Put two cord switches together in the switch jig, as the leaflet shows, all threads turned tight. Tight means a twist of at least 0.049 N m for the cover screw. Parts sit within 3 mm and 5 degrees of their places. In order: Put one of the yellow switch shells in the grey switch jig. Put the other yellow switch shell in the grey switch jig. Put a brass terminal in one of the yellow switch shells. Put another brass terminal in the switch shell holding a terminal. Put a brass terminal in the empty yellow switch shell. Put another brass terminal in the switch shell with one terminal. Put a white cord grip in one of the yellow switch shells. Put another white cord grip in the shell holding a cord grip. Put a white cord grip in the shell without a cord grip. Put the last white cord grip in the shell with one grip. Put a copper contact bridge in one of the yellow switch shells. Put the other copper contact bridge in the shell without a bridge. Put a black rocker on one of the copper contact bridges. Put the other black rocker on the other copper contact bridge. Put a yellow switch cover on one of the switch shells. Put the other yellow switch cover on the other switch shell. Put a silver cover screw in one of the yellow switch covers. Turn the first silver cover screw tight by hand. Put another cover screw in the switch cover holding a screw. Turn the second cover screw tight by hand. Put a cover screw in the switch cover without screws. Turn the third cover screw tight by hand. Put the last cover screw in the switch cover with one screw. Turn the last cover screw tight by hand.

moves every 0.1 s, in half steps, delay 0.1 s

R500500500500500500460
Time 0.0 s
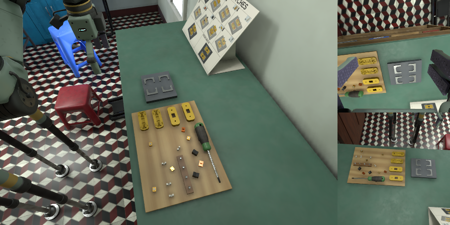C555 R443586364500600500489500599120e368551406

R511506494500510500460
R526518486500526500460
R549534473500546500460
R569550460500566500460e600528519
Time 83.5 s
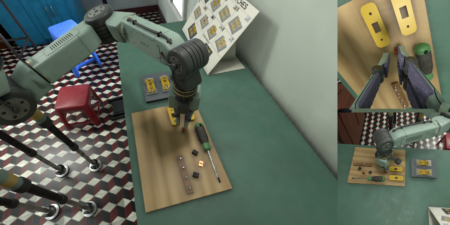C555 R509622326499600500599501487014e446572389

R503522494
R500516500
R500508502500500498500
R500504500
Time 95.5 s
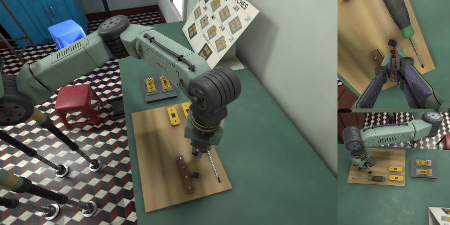C555 R516617307501600500597499477005e457570375

R440496612500480502500e425496594
R440500614500478502500e417502591
R440500616500478502500e412502584
R440502616500478502500e407504577
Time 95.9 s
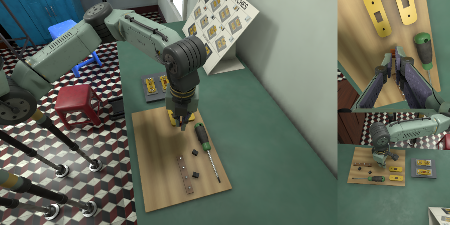C555 R503616330501600500600499492005e440569393

R442500615500480502500e405504568
R440500614502478502500
R440500614502478502500
R440502614500478502500e398512547
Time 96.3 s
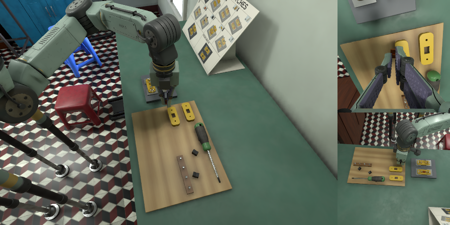C555 R491616353500600500600500507005e420571407

R442506615500480502500e395510541
R445512609502480500500
R451520596502484500500
R463530567500488500500
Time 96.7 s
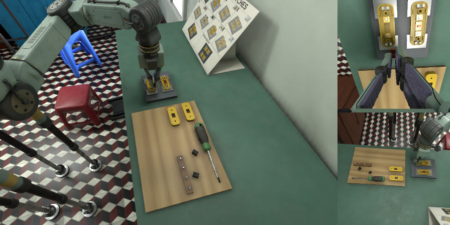C555 R480619375500600500598500521005e400575414

R480532539500492502500
R491526517
R499514504
Re498494500
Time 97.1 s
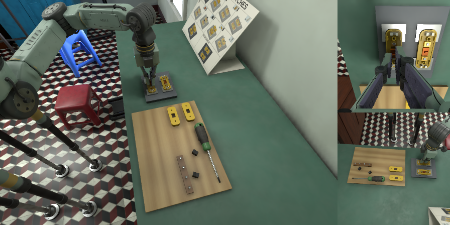C555 R477624380500600500597501524005e395579415

hold
R500500500
hold
hold
R500504500
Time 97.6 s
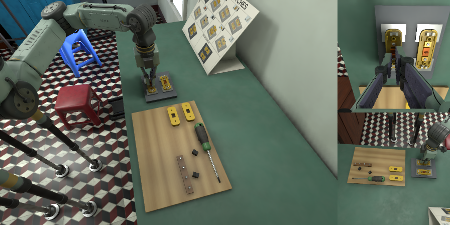C555 R477624380500600500597500524005e395578415

R500506500502500500500
R500508500
R500508500
R500510500
